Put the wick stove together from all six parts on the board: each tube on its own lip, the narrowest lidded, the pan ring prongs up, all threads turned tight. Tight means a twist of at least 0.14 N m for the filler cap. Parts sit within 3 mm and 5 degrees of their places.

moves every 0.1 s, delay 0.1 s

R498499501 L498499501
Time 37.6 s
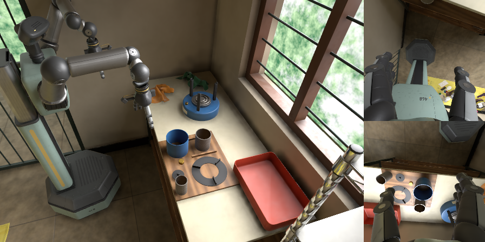C543 R459693465500600501454499589126t500425645i523574647m500574647r477574647e386618442 L384687557500600500546500411126t500576645i523426647m500426647r477426647e332609616

R498497501 L498498501
R499494500e502496501 L499495500e501496499
R499490500e502491501 L499490500e502491499
R498485501e502486500 L498486500e502486500
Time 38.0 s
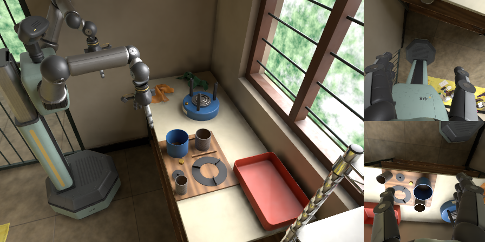C543 R459691465500600501454499589126t500425645i523574647m500574647r477574647e386618442 L384685557500600500546500411126t500576645i523426647m500426647r477426647e332609615

R498481501e501482500 L498482501e501482500
R498477501e501479502 L498478501e500479499
R498474500e501478504 L498475501e499478498
R499473500e501478504 L499474500e499478497
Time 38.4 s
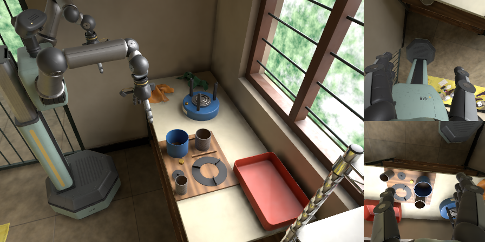C543 R459683465500600501454499589126t500425645i523574647m500574647r477574647e386610442 L384677557500600500546500411126t500576645i523426647m500426647r477426647e332601615

R499477500e502479502 L499477500e500479498
R499479500e502480501 L498479500e501480499
R498479501e502480501 L498479501e501480500
R498478501e501480501 L499479501e501480499
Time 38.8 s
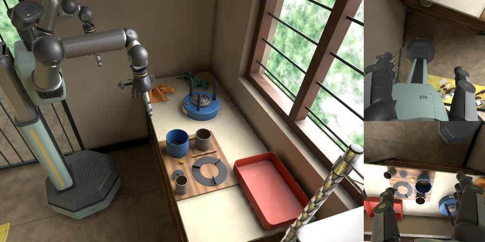C543 R459673465500600501454499589126t500425645i523574647m500574647r477574647e386600443 L384667557500600500546500411126t500576645i523426647m500426647r477426647e331591615

R498479501e501480501 L499479501e501480499
R498480500e502480500 L498480500e502480499
R498479500e502480500 L498480500e502480500
R499477500e502479501 L498478500e501479499
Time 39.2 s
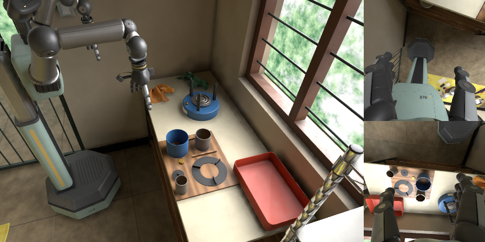C543 R459664465500600501454499589126t500425645i523574647m500574647r477574647e386592443 L384658557500600500546500411126t500576645i523426647m500426647r477426647e331583615

R499478501e502480501 L498479501e501480499
R498478501e501479502 L498478501e501480499
R498479501e501480501 L498480501e501480499
R498479500e502480501 L498479500e501480499
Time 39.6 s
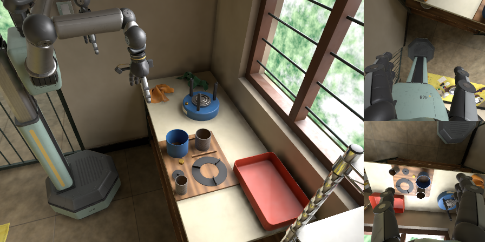C543 R459655465500600501454499589126t500425645i523574647m500574647r477574647e386582443 L384649557500600500546500411126t500576645i523426647m500426647r477426647e331573615

R498478500e502480501 L499478500e501479499
R498477500e502479501 L499478500e501479499
R498478501e502479501 L498479501e501480499
R498480501e502480501 L498480501e502480500
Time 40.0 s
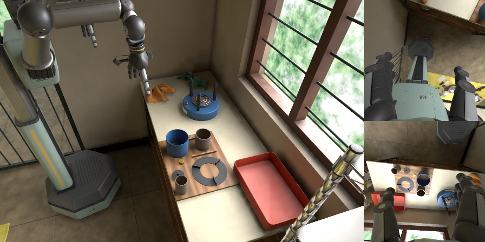C543 R459645465500600501454499589126t500425645i523574647m500574647r477574647e386573443 L384640557500600500546500411126t500576645i523426647m500426647r477426647e331564615

R498478501e502479501 L498479501e501480499
R499478501e502479501 L498479500e501479499
R499477500e502479501 L498478500e501479499
R498479500e502480501 L498479501e502480499
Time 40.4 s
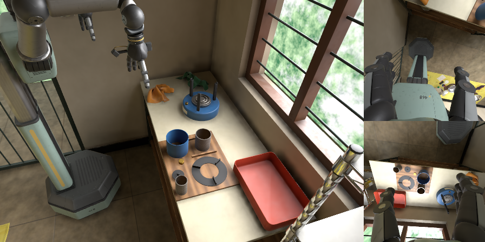C543 R459637465500600501454499589126t500425645i523574647m500574647r477574647e386564443 L384631557500600500546500411126t500576645i523426647m500426647r477426647e331555615

R498479501e502480500 L498480501e502480500
R498483501e502481498 L498484500e503481501
R498488501e502486498 L498488500e504486501
R498492500e502492500 L498492501e502492500
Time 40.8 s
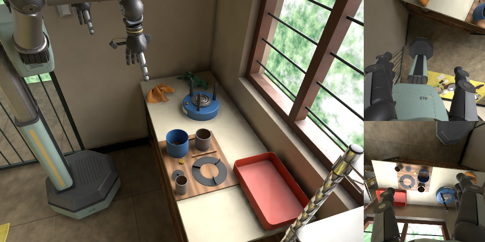C543 R459629465500600501454499589126t500425645i523574647m500574647r477574647e386555442 L384623557500600500546500411126t500576645i523426647m500426647r477426647e332547615

hold
hold
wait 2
R498498501
B503495496
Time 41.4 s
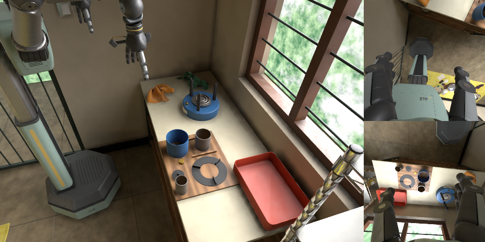C543 R459628465500600501454499589126t500425645i523574647m500574647r477574647e386553442 L384622557500600500546500411126t500576645i523426647m500426647r477426647e332544616

B508488490
B513480484
B517474478
B521467472
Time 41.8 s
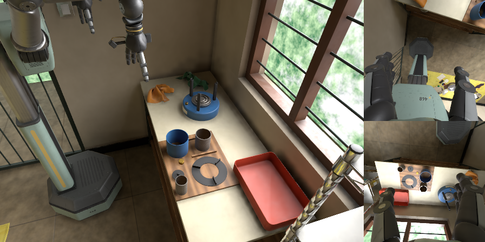C543 R461627459500600500456500590126t500425645i523574647m500574647r477574647e389553437 L388622553500600500543499410126t500576645i523426647m500426647r477426647e339544612

B524461468
B527456464
B529451460
B531447456
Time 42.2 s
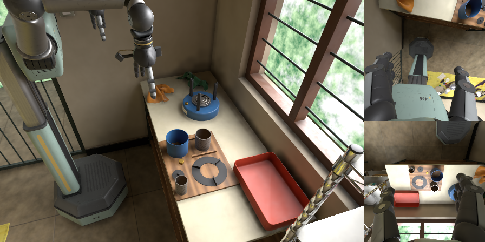C543 R471628434500600501465499594126t500425645i523574647m500574647r477574647e396553419 L408622534500600500535500406126t500576645i523426647m500426647r477426647e363544598

B534444453
B535443452
B536439450
B536439450
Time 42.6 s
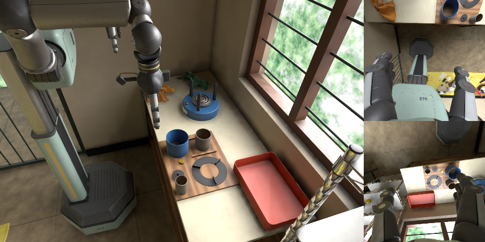C543 R479628396500600501479499598126t500425645i523574647m500574647r477574647e403553392 L430622504500600500521500402126t500576645i523426647m500426647r477426647e396544574

B535441451
B534443453
B533445454
B531449457
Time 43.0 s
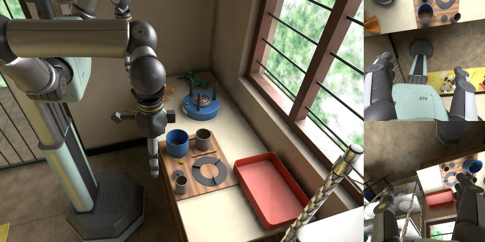C543 R483628353500600501493499600126t500425645i523574647m500574647r477574647e406553362 L451622467500600500506500400126t500576645i523426647m500426647r477426647e426544542

B529453460
B526458465
B522464470
B518470475
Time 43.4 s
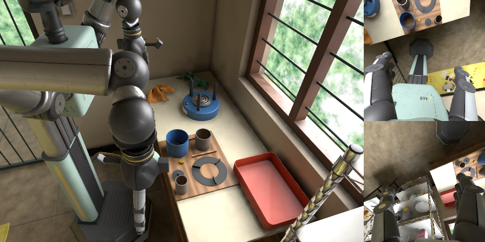C543 R481628320500600501506499600126t500425645i523574647m500574647r477574647e406553337 L463622437500600500494500400126t500576645i523426647m500426647r477426647e447544515

B515477481
B511484486
B506491492
hold
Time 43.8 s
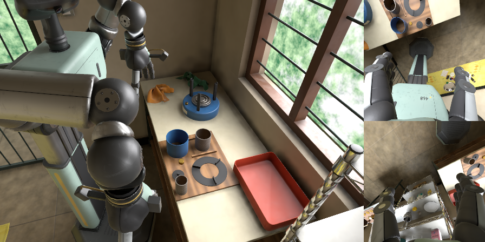C543 R478628302500600501512499599126t500425645i523574647m500574647r477574647e404553325 L467622420500600500488500401126t500576645i523426647m500426647r477426647e457544500

hold
hold
hold
hold
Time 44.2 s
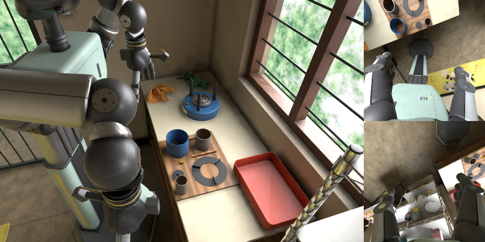C543 R477627302500600501512499599126t500425645i523574647m500574647r477574647e404553324 L467622420500600500487500401126t500576645i523426647m500426647r477426647e458544498

hold
hold
hold
hold
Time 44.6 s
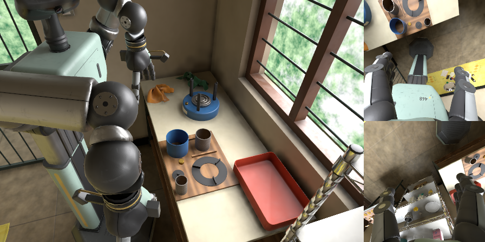C543 R478628301500600501512499599126t500425645i523574647m500574647r477574647e404553324 L467622419500600500487500401126t500576645i523426647m500426647r477426647e458544497

hold
L500503503500496500500t500497500i500503500m500503500r500503500
L502508503500491500500t500493500i500507500m500507500r500507500
L505516505500483500500t500490500i500510500m500510500r500510500
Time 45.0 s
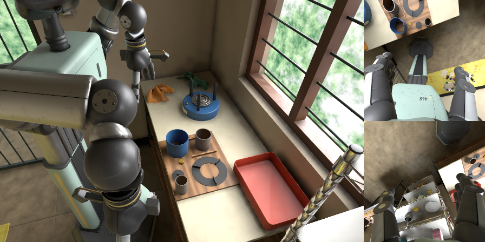C543 R477628302500600501512499599126t500425645i523574647m500574647r477574647e404553324 L467622420500600500490500401126t500575645i523427647m500427647r477427647e458545498

L507523508500476500500t500489500i500510500m500510500r500510500
R499499502 L508529511500470500500t500490500i500510500m500510500r500510500
L509530511500467500500t500492500i500511500m500511500r500511500e521517504
L508530511500467500500t500494500i500511500m500511500r500511500e512510504
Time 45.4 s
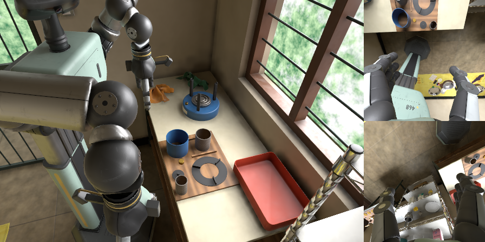C543 R478628301500600501512499599126t500425645i523574647m500574647r477574647e404553324 L471632422500600500523500403107t500563645i523439647m500439647r477439647e466551499

L508531510500467499500t500494500i500511500m500511500r500511500e511511504
L508532510500466499500t500494500i500511500m500511500r500511500e517517503
L509531510500467500500t500493500i500511500m500511500r500511500e519520503
L510531511500467500500t500492499i500511500m500511500r500511500
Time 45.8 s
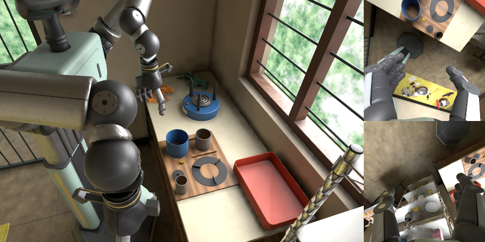C543 R477628302500600501512499599126t500425645i523574647m500574647r477574647e404554324 L475646426500600500567500426088t500557646i523452647m500452647r477452647e473557501

L509531511500466500500t500491499i500512500m500512500r500512500
L508531511500466500500t500490500i500505500m500505500r500505500
L508531510500466500500t500490500i500505500m500505500r500505500
L508531510500467499500t500490500i500504500m500504500r500504500
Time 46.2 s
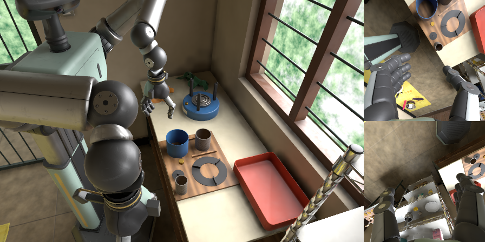C543 R478628302500600501512499599126t500425645i523574647m500574647r477574647e404553324 L480660430499600500595501468067t500548645i523464647m500464647r477464647e481566503

L508531510500467499500t500490500e513520501
L508532510500466500500t500498500i500502500m500502500r500502500e512521502
L508531509500467500500t500489499i500507499m500507499r500507499
L509531509500466500500t500498500i500501500m500501500r500501500
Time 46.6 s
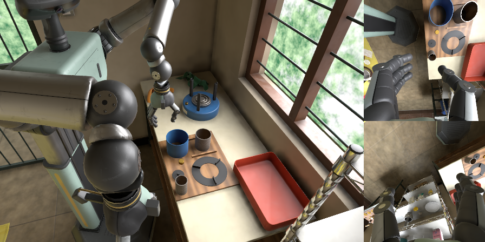C543 R477628302500600501512499599126t500425645i523574647m500574647r477574647e404553324 L484674434500600500598500518054t500539645i523467647m500467647r477467647e487576504

L509531510500466500500
L508532510500467499500t500499500
L508532509500466499500e509523502
L508531509500466500500i500499500m500499500r500499500
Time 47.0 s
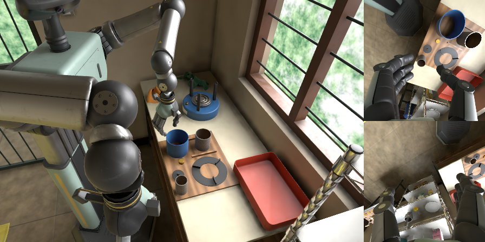C543 R478628302500600501512499599126t500425645i523574647m500574647r477574647e404554324 L488688438500600501577500564049t500536645i523469647m500469647r477469647e492587506

L508532509500467500500
L508532509500467499500
L508531509500467499500
L507532509500466500500
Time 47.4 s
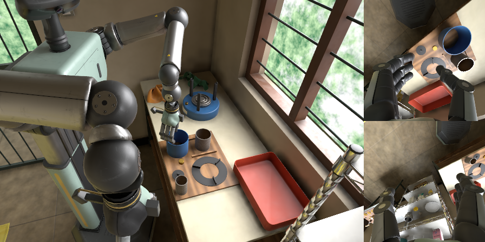C543 R477628301500600501512499599126t500425645i523574647m500574647r477574647e404553324 L492703441500600501536500593049t500535645i523468647m500468647r477468647e495598508

L507532509499467500500
L508532509499466499500
L507531508500467499500
L506532507500467500500
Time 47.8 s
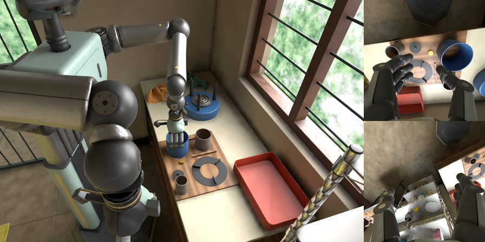C543 R478628302500600501512499599126t500425645i523574647m500574647r477574647e404553324 L496719445500600500480500598049t500535645i523468647m500468647r477468647e497614511

L507532507500467500500
L507533508500466500500
L506532507500467500500
L506533507500466499500
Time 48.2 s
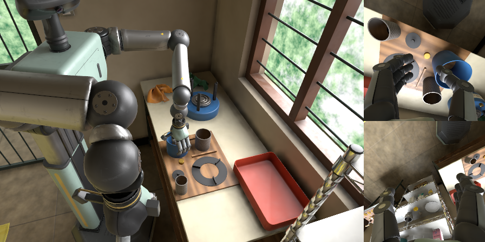C543 R478628301500600501512499599126t500425645i523574647m500574647r477574647e404553324 L499732448499600500440499580049t500535645i523468647m500468647r477468647e497624512

L506533506500466499500e496526501
L505533506500467500500e495526501
L504533505500467500500e494527500
L502530504500470499500e494525499
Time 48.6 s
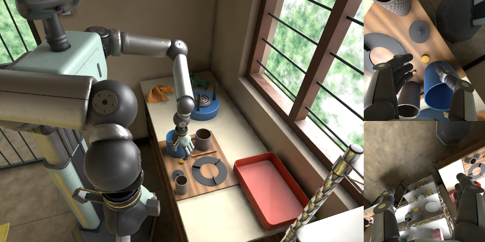C543 R478628302500600501512499599126t500425645i523574647m500574647r477574647e404553324 L502746450499600500409499541049t500535645i523468647m500468647r477468647e495636513

L501527502499474499500e494522499
L500521502499484499500e496516497
L500515501
L500507501
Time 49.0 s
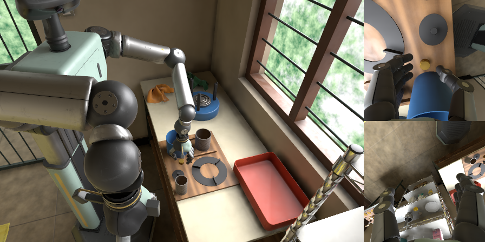C543 R478628302500600501512499599126t500425645i523574647m500574647r477574647e404553324 L502758451500600500400500505049t500534645i523468647m500468647r477468647e493645513

L499502501500500500500
hold
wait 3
L499499502
hold
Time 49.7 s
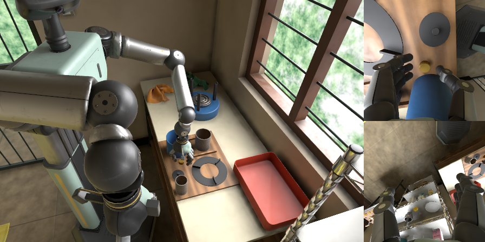C543 R478628302500600501512499599126t500425645i523574647m500574647r477574647e404553324 L502760451500600500400500504049t500534645i523468647m500468647r477468647e492646512

hold
L499499501
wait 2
L498500502500499500500t500496500i500504500m500504500r500504500
L498503503500497500500t500493500i500508500m500507500r500507500
L498509504t500490500i500511500m500511500r500511500
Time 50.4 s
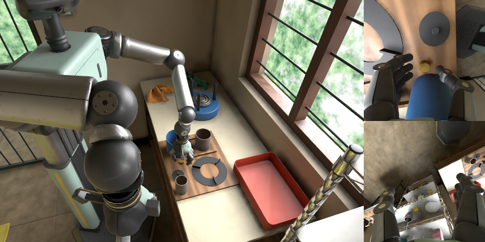C543 R478628302500600501512499599126t500425645i523574647m500574647r477574647e404553324 L502760451500600500400500504048t500534645i523468647m500468647r477468647e492646512

L498514504t500488500i500512500m500512500r500512500
L499513502500499500500t500488500i500512500m500512500r500512500
L499510501t500489500i500506500m500506500r500506500
Lt500494500i500505500m500506500r500506500
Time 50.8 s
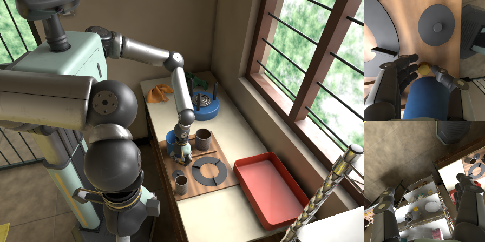C543 R478628302500600501512499599126t500425645i523574647m500574647r477574647e404553324 L502765453500600500400500501025t500523645i523481647m500480647r477480647e491649512

L499501501t500497499i500501499m500503499r500501499
Lt500494497i500503499m500505498r500504498
Lt500489495i500504498m500507497r500506497
Lt500490496r500505498
Li500504498m500508497r500507498
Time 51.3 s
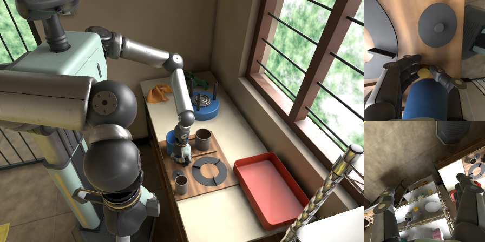C543 R477628302500600501512499599126t500425645i523574647m500574647r477574647e404554324 L502767452500600500400500501019t500519645i523486646m500482647r477483646e491650512

hold
Li500502500
L499499501500501500500t500491497m500508498
hold
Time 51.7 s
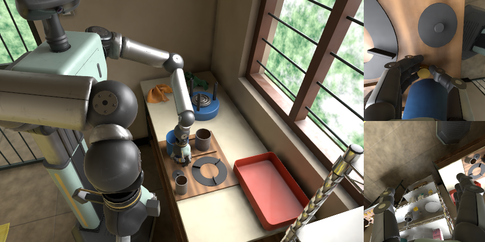C543 R478628302500600501512499599126t500425645i523574647m500574647r477574647e404553324 L502767452500600500400500501018t500519645i523490645m500483647r477484646e491650512

hold
L499493501
L499484501
L500471501
